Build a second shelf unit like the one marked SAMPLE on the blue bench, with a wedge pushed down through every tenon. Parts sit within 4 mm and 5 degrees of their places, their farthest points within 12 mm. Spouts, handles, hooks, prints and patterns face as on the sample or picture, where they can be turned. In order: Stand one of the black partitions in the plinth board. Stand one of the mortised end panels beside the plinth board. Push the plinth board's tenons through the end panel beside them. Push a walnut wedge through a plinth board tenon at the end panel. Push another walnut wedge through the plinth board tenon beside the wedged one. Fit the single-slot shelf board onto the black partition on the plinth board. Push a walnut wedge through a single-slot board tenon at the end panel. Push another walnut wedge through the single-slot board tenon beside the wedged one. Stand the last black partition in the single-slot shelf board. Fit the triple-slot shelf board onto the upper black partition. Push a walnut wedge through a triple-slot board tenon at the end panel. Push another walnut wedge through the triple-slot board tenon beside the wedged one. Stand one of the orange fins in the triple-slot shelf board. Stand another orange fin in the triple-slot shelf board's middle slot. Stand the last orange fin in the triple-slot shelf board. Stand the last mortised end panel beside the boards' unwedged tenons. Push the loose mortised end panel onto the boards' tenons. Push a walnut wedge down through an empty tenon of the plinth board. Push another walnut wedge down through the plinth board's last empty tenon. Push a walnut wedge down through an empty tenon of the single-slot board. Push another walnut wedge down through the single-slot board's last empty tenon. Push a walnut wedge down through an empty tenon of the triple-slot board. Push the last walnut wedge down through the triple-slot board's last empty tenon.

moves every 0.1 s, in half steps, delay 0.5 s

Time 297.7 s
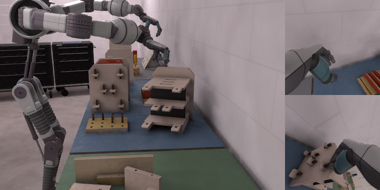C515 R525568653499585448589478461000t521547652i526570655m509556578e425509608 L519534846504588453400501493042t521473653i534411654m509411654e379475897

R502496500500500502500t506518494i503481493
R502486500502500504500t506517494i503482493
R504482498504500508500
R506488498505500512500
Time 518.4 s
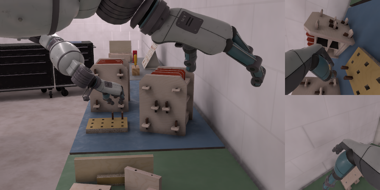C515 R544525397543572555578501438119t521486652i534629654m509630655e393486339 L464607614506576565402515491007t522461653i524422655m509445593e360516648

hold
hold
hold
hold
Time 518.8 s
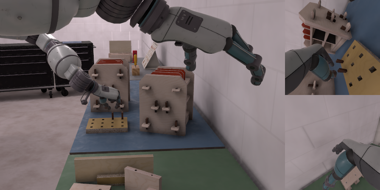C515 R544525397543572555578501438119t521486652i534629654m509630655e393486339 L460615618504579562402515487007t522461653i524422655m509445593e356518649

L500522500
L498542502
L498548502
L500536500
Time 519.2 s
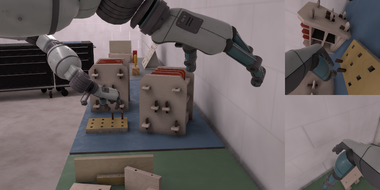C515 R544525397543572555578501438119t521486652i534629654m509630655e393486339 L460615618504579562402515487007t522461653i524422655m509445593e356518649

L500520500
hold
hold
Li500502500
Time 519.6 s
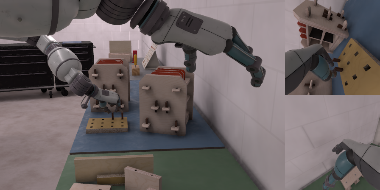C515 R544525397543572555578501437119t521486652i534629654m509630655e393486339 L459620619503579562402514487007t522461653i524422655m509445593e357519648

Lt500496500i501506500
hold
Li501507500
Lt500497501i501506500
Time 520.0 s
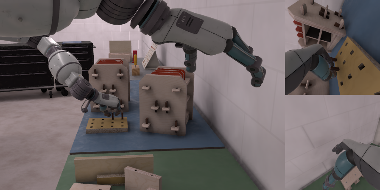C515 R544525397543572555578501438119t521486652i534629654m509630655e393486339 L459624619504579562402514487007t522461653i524422655m509445593e358522647

Lt499497501i500506500
Lt499500500i500503499
Lt501496498i501506497m500500499
Lt502491496i502510496m500501496
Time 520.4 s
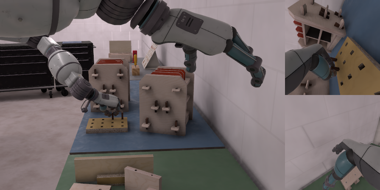C515 R544525397543572555578501438119t521486652i534629654m509630655e393486339 L459624619504579562402514487001t522458653i525428655m509445593e358522648

Lt502488496i502512496
Lm500500496
Lm500500496
Lm500500496
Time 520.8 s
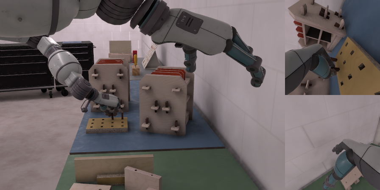C515 R544525397543572555578501438119t521486652i534629654m509630655e393486339 L459624619504579562402514487000t521458654i524431656m509445593e358521648

Lm500500496
hold
Lm500500496
L500488498t501485495i502514494m500500496
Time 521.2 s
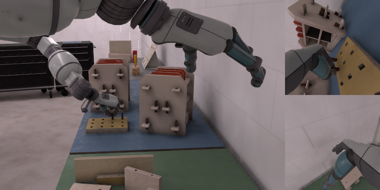C515 R544525397543572555578501438119t521486652i534629654m509630655e393486339 L459624619504579562402514487000t522456653i525432655m509446588e358522648

L500464498t502485495i503515494e494480508
L502444496t502484495m500499498e492472510
L505434490m500498499
L514442465500502500500
L531456434500504498500
